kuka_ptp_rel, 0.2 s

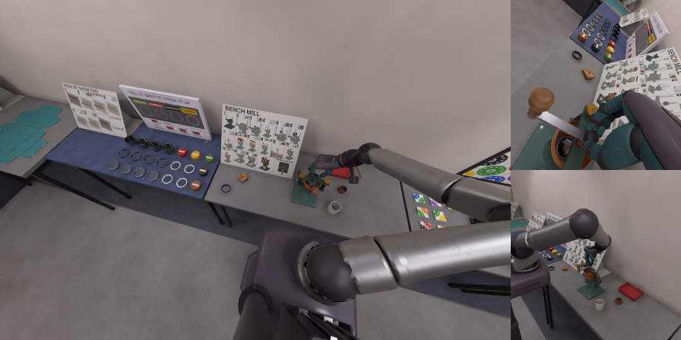R joints 64 65 65 107 -26 44 -81, 454 -1 1034, 1 2 -100, 8 100 3, 10, tips 16 35 124, 24 59 125, 7 60 125, -10 43 56, -22 42 51. Torso joints 846. Base. Camera 7 170 1716, 50 14 -85, 26 -97 0

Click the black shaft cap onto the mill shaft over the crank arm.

PTP_REL {A1 0.18, A2 0.45, A3 -0.15, A4 0.00, A5 -0.10, A6 -0.22, A7 -0.37}
GRIP(0.0)
